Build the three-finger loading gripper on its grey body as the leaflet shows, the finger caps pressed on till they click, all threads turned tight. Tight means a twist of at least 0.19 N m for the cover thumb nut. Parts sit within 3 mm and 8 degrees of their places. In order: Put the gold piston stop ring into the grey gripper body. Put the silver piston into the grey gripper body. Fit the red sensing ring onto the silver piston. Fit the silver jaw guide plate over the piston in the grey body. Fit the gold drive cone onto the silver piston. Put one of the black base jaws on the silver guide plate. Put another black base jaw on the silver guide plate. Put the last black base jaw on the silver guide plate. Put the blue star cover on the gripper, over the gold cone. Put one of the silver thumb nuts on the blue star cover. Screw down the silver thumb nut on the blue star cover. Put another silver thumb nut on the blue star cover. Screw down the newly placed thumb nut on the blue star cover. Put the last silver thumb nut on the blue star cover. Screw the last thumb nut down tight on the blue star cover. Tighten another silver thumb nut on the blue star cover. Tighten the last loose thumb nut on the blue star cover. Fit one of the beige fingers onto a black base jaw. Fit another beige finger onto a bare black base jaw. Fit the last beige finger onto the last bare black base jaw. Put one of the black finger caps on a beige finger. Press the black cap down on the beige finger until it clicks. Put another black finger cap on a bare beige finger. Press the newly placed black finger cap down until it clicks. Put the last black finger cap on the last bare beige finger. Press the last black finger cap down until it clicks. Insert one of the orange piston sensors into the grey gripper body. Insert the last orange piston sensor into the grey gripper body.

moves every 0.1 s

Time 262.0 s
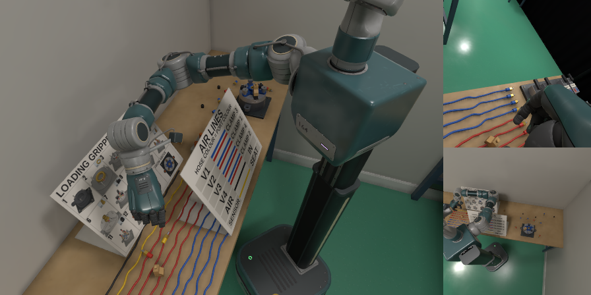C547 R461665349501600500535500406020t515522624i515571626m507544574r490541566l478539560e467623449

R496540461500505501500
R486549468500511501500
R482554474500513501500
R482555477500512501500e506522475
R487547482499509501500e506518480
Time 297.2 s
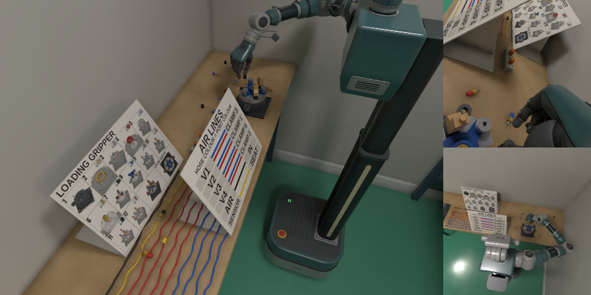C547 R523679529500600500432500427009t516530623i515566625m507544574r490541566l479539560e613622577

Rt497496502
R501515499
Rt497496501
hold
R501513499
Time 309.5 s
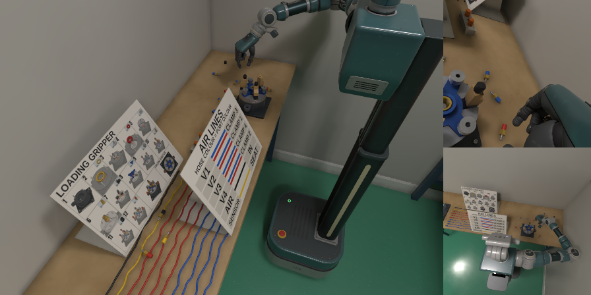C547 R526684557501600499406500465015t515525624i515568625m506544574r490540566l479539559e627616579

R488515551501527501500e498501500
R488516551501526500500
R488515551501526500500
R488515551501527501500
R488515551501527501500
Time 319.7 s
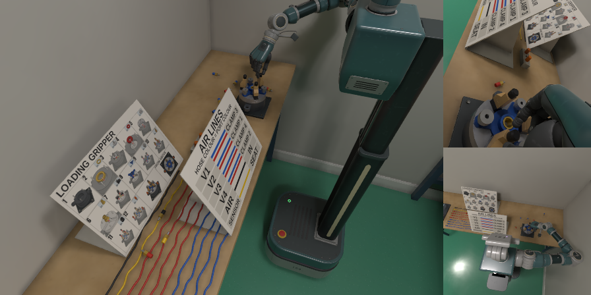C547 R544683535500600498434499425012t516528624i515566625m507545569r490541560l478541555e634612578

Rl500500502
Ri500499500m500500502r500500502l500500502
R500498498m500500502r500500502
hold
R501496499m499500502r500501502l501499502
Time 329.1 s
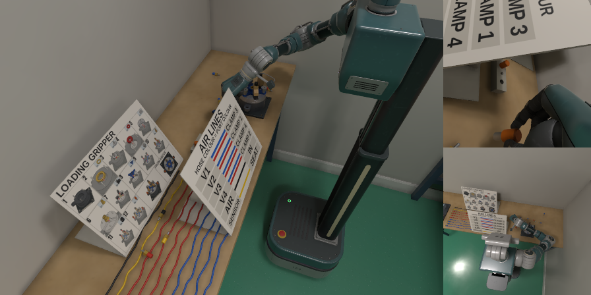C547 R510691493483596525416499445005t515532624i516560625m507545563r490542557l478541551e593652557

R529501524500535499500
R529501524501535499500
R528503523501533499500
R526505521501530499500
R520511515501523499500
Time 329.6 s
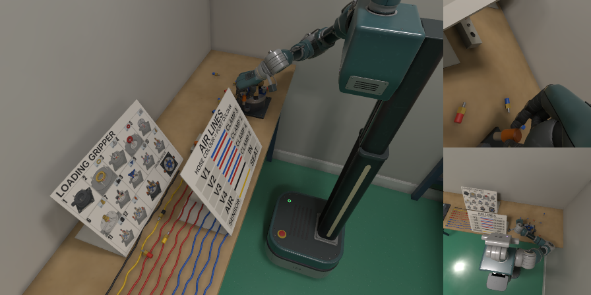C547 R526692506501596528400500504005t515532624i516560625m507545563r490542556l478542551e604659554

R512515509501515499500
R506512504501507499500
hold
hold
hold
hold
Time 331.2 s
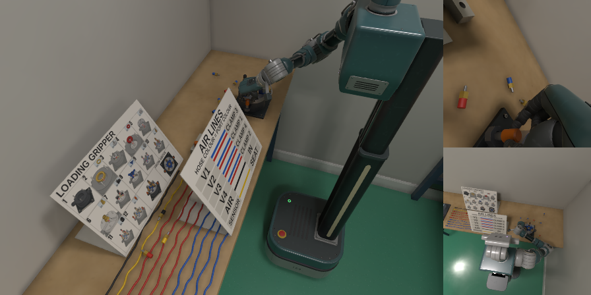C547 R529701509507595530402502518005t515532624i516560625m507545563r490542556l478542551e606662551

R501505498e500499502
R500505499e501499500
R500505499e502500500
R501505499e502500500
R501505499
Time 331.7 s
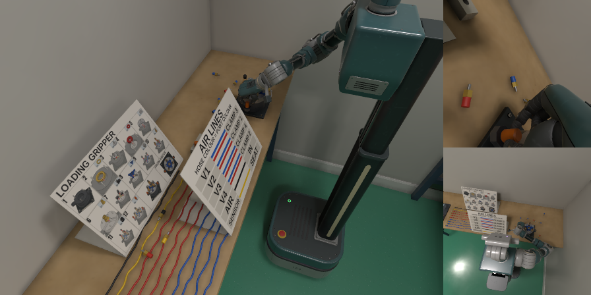C547 R529703509507595530402502518005t515532624i516560625m507545563r490542556l478542551e607662551

R501504499
R501503499
hold
R500499499
hold
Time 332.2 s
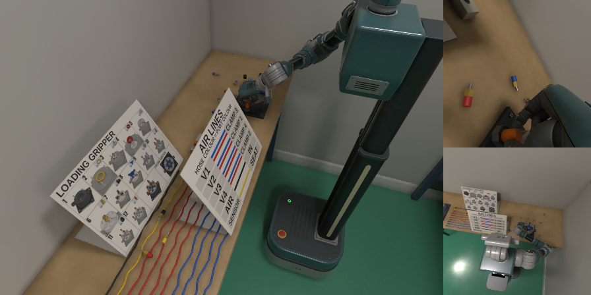C547 R529704509507595530402502518005t515532624i516560625m507545563r490542556l478542551e607662551

hold
R501500499
hold
hold
Rt501506498i501494498r500501500
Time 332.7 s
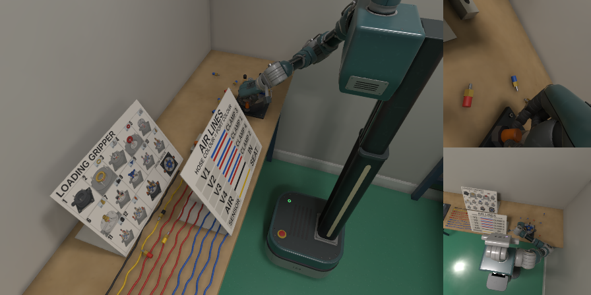C547 R529704509507595530402502518005t515532624i516560625m507545563r490542556l478542551e607662551

Rt500501500i500499500r500501500
Rt500499500i500501500r500499500
Rt500499500i500502500r500499500
Rt500498500i500502500
Rt500498500i500503500
Rt500496500i499503500
Rt500498500i499504500m500498503r500500503l500499503
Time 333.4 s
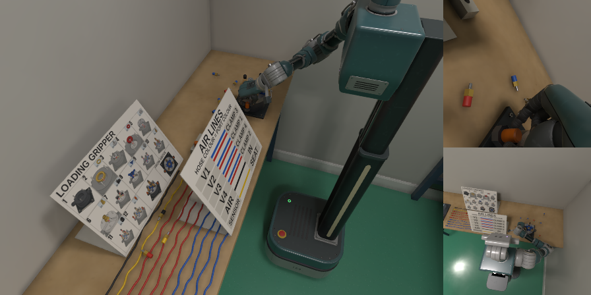C547 R529704509507595530402502518010t515529624i516563625m507545563r490542556l478542551e607662551

Rm500499504r500499503
Ri500502500m499499507r500499507l501498506
Rt500499500l500499503
Rm500500503
R501498498m500500502r500500502l500500502
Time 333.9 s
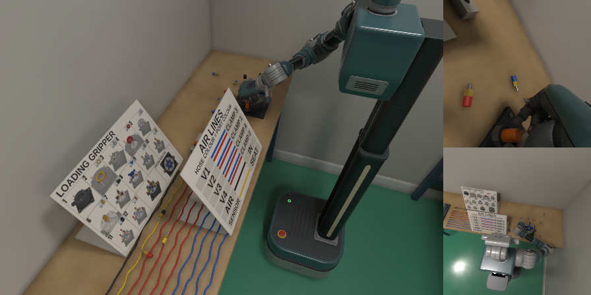C547 R529704509507595530402502518014t515527624i515567625m506544570r490541563l478540556e607662551

Rm500500502r500500502
R500494499m500500502
R500487499m500500502r500500502l500500502
R499477498t500498500i500502500m500500502
R497465495499498500500m500500502
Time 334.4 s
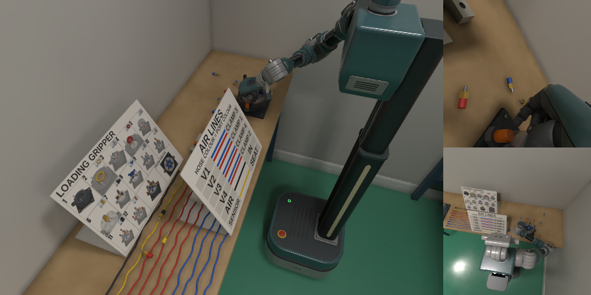C547 R529699509507595530402502518014t515526624i515568625m506543573r490540566l478540559e605662552

R491458490497494500500l501499501
R479461482494488501500
R469470474491483501500
R462484469489479500500e473491497
R459494468488478499500
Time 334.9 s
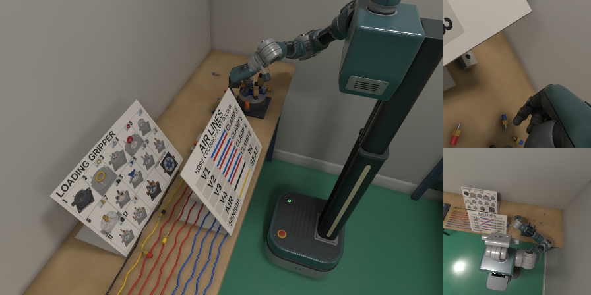C547 R516682498500598519400502492017t515524624i515569625m506543574r490540566l479539560e593658551

R458498468487477498500
R458499467486477497500
R458500466487477497500
R457501466487477496500
R457501467488477494500
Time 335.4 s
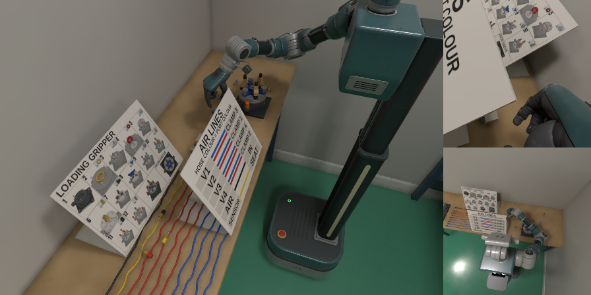C547 R493681480505600496413502451017t515524624i515569625m506543574r490540566l479539560e575654543

R457502468489478494500
R460506469490480494500
R464510472492482494500
R472520477494485495500
R480530483495489496500
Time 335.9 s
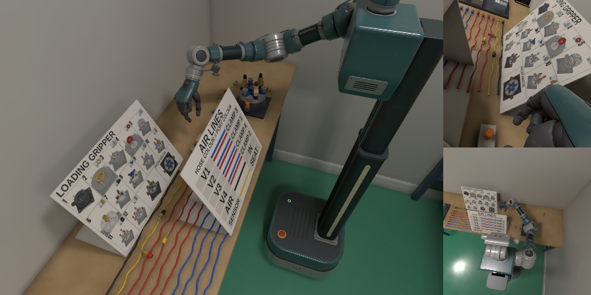C547 R473686464521597484436501423017t515524624i515569625m506543574r490540566l479539560e553645522

R487535487497492497500e479486462
R493534492499496498500e484486473
R497527497500499500500e490490483
R500514500e496496492
Re498499497
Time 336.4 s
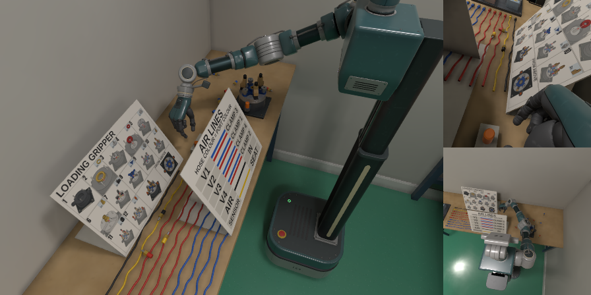C547 R468700461525595483442500418017t515524624i515569625m506543574r490540566l479539560e546639509

R502500499500500500500
R502500499
hold
hold
hold
R502499500
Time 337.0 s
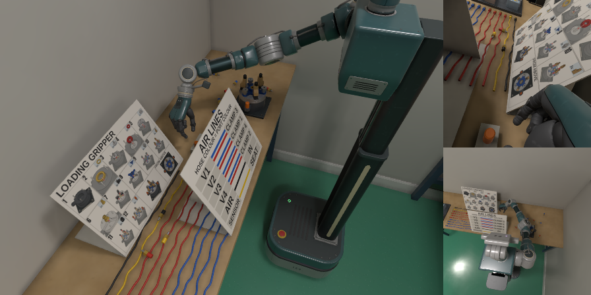C547 R468701461525595483442500418017t515524624i515569625m506543574r490540566l479539560e546640509

hold
hold
R508503495
R514507490e506507511
R517509489
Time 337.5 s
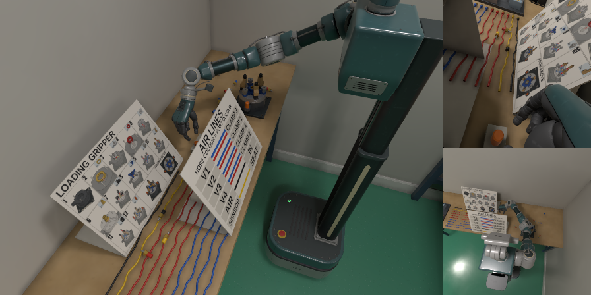C547 R472703458525595483443500418017t515524624i515569625m506543574r490540566l479539560e548642512

R515509490
R510513493
R504517497t501503500i500497500e499502492
R501514498t501505500i500495500e497498492
R501508499i500495500e497497495
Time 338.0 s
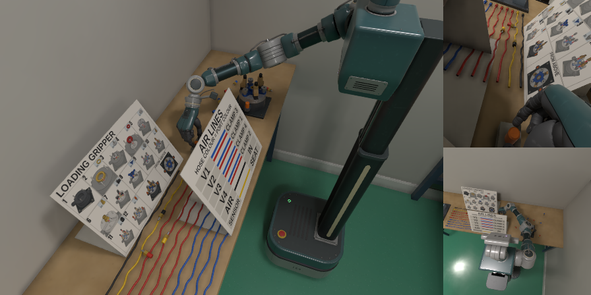C547 R475709456525595483442500418013t515527624i515567626m506543574r490540566l479539560e550645513

R501504499t500504500i500495500e497497497
Rt499503500i500495500e497497498
Rt499503500i500495500
Rt500503500i501494500
Rt500499500i500498499
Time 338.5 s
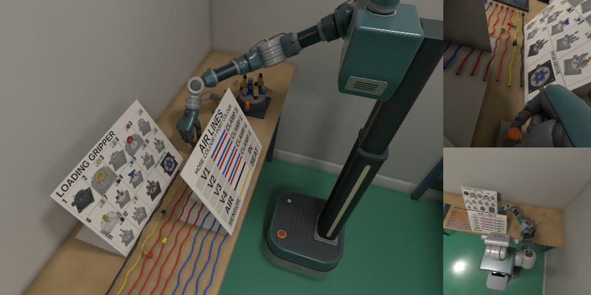C547 R475711456525595482442500418006t515531624i515561626m506543574r490540566l479539560e549644513

Rt501504499i501494498r500500499l500500499
R501498499t501509498i501491497m500500497r500500497l500500498
R501486499t502513497i502489497l501500497
R502472500t501512497m500500497r500500497
R504461503t501512496i502488496m500500497r500500497l501501497
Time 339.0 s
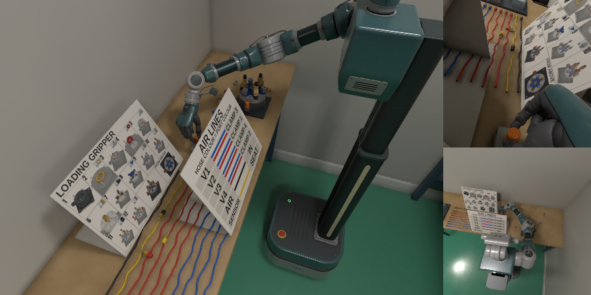C547 R475703457525595483442500418005t515532624i516560626m507544571r490540563l479539557e549642516

R506454506500501500500m500500497
R510446512500503500500m500500497r500500497l500500498e505482537
R516442518499505500500t501511497m500500497r500500497l500500498e509479544
R519441523499507500500
R521441526500507500500m500500497r499501497l500501498
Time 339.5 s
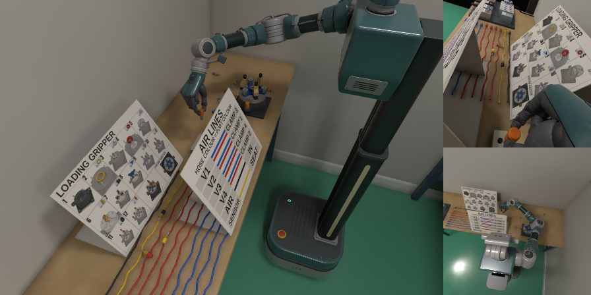C547 R482673466522595480435499424005t515532624i516559625m507544567r491540559l479540554e554633537

R522442526500507499500
R522443526500508499500t501512497m500500497l500501498
R522445528500508499500e519475533
R524447531500508499500m500501498r500501499l500501499
R529455537499510499500
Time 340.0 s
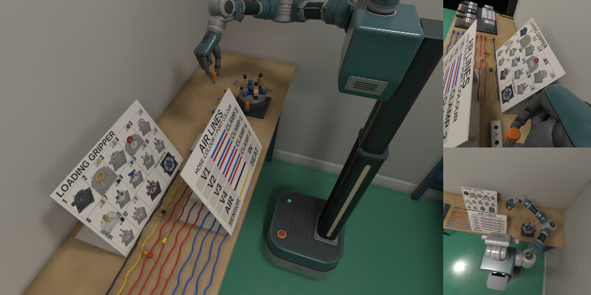C547 R493647480520595478426500433005t515532624i516559625m507544563r490541557l478541551e564621557

R533465542500512499500
R536478547500513499500r500501499
R538489549500513500500
R539498550500513499500e563492529
R539504550500513499500e567490524
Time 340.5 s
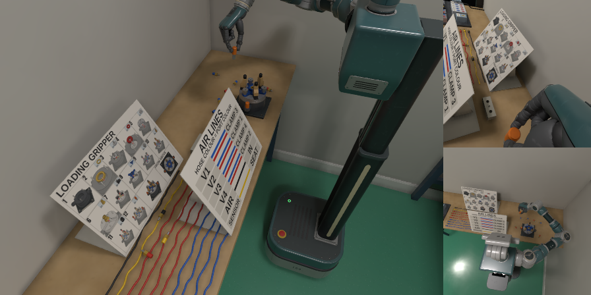C547 R514637509513595473411500455005t515532624i516559625m507545563r490542556l478542551e592615574

R537514547500513499500e567492517
R535525545500513499500e568491511
R531536541500511500500
R528545536501510500500
R525550532501509499500
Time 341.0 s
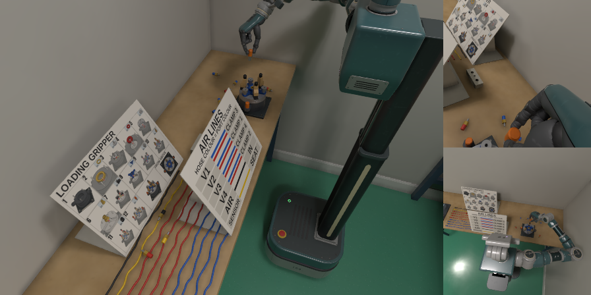C547 R530652530508595470403500474005t515532624i516559625m507545563r490542556l478542551e626610580

R523552530501508499500
R522554530500508500500
R522555528500508500500
R519555524501507500500
R515553518501505500500
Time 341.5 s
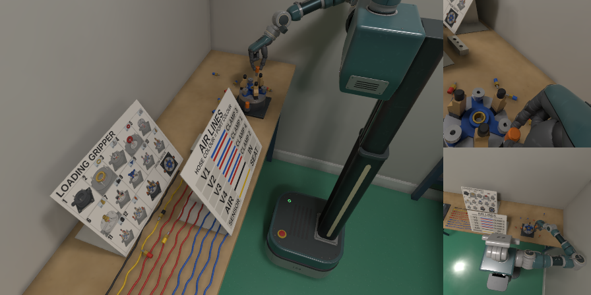C547 R542684547504595469401501489005t515532624i516559625m507545563r490542556l478542551e639607578

R509544510501503500500
R505533504500502500500
R502517501
hold
R500499498
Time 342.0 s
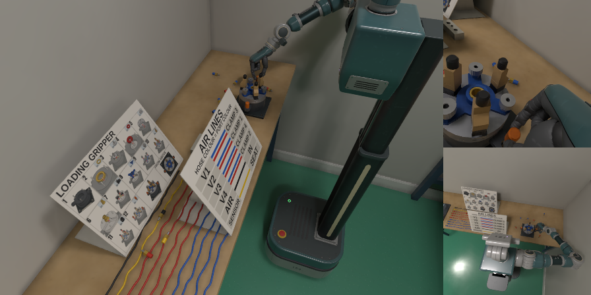C547 R544696550503595469400501492005t515532624i516559625m507545563r490542556l478542551e637611578

R500499498501500500500
hold
hold
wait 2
R500499497
hold
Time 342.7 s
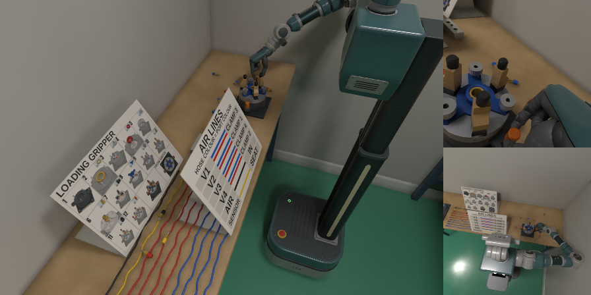C547 R543696550503595470400501492005t515532624i516559625m507545563r490542556l478542551e637611578

R500499497
hold
R500499498
hold
R500500498
R500503498501500499500
R500505498
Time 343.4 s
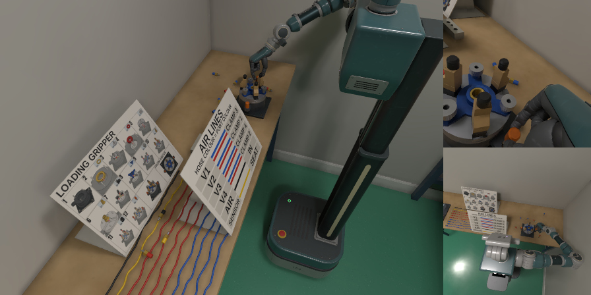C547 R543697549503595470400501492005t515532624i516559625m507545563r490542556l478542551e637612578

R499505499
R500505499
R501505498
R501505497
R500505498
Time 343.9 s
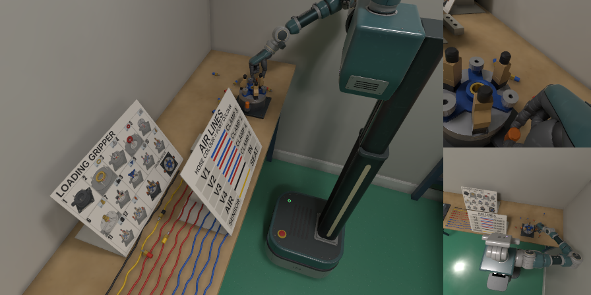C547 R543700549504595470400502492005t515532624i516559625m507545563r490542556l478542551e636613578

R500505498
R500505498
R500504498
R500504498i501489497
R500505498
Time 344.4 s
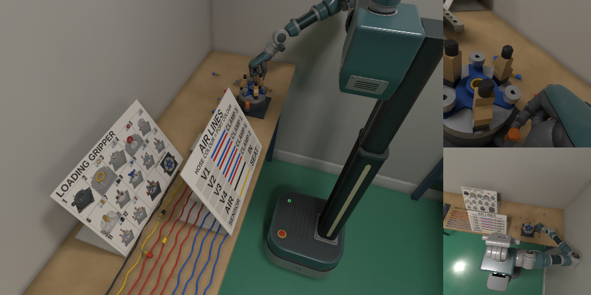C547 R543703549504595470400502492005t515532624i516559626m507545563r490542556l478542551e635615578

R500505498
R501504498
hold
R500499498
hold
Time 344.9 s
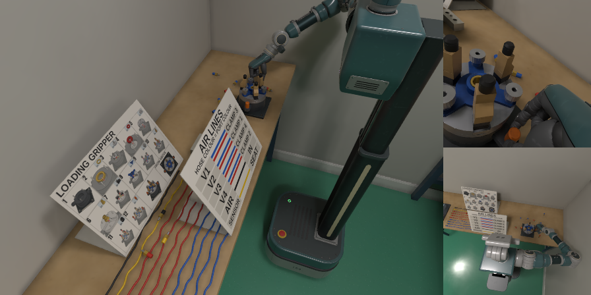C547 R543704549504595470400502492005t515532624i516559626m507545562r490542556l478542551e635616578

hold
hold
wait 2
Rt500506498i501494498
Rt500501500i500499500
R501499498500500499500t500499500i500501500
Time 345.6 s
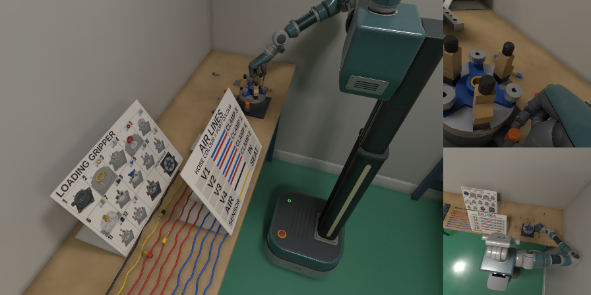C547 R543704549504595470400502492006t515531624i515560626m507545562r490542556l478542551e635616578

Rt500499500i500502500
Rt500498500i500502500
Rt500497500i499503500
Rt500494500i499507500m500499504r500500503l500499501
Rt500496500i499505499r500499504l501498505
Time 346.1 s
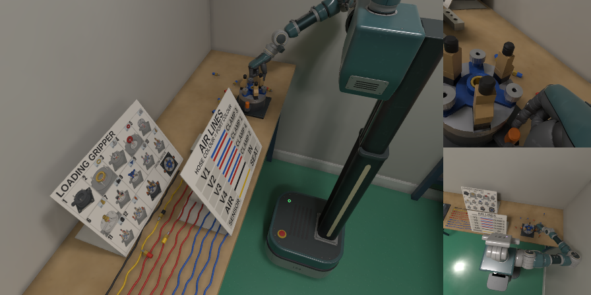C547 R543704549505595470400503492012t515527625i515564626m507545563r490542557l478541551e635616578

Rt500499500i500503499m500499508r500497504l500499504
Rr500499505l500499503
Rl500500502
Rt500501500m499500502r500500504
R500498498m499500502r500500502l501500502
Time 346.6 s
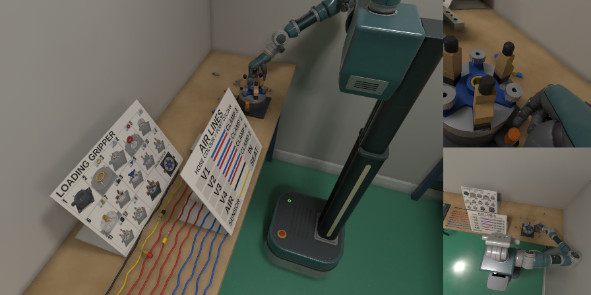C547 R543704549505595470400503492014t515526625i515568625m507543571r490541564l478540557e635616578

R500497498m500500502r500500502
R500493499m500500502r500500502l500500502
R500486498
R501476500501497500500t500494500i500505500
R502468504502491501500t500488500i500511500
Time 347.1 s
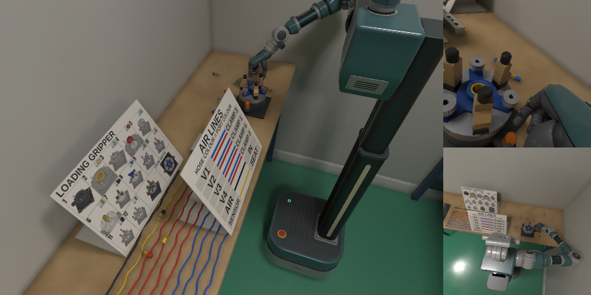C547 R543700549505595470400503491014t515526625i515568625m506543573r490540566l478540559e636613578

R504463509502483501500l501499501
R505461514503476501500i500507500m500500501
R505460517503471502500
R506461518503469502500
R506463517503470502500
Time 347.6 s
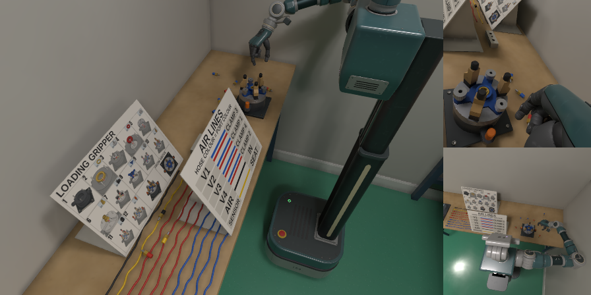C547 R546678558513597481414501448031t515514625i515579625m506543574r490540566l479539560e637608578

R507465517503471502500
R506470514502475502500
R504477510501481502500
R503485506501488501500
hold
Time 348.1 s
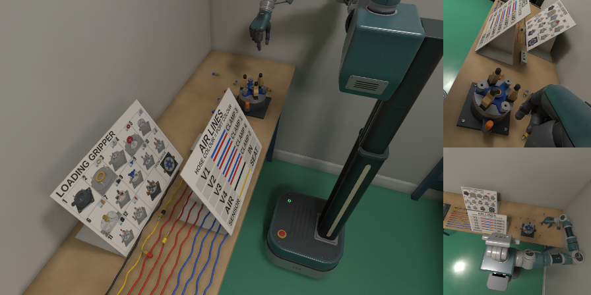C547 R548664566514598489440500420032t515514625i515579625m506543574r490540566l479539560e633609579

hold
R501500499
hold
hold
hold
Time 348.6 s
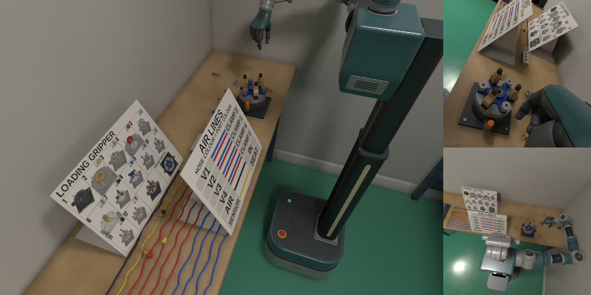C547 R548664566515598490442500419032t515514625i515579625m506543574r490540566l479539560e632609579

hold
R501500499
hold
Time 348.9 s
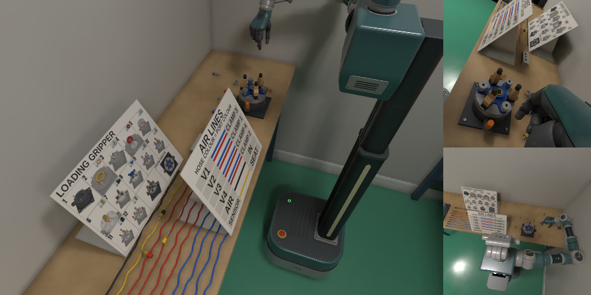C547 R548664566515598490442500419032t515514625i515579625m506543574r490540566l479539560e632609579

hold
hold
hold
hold
hold
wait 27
done
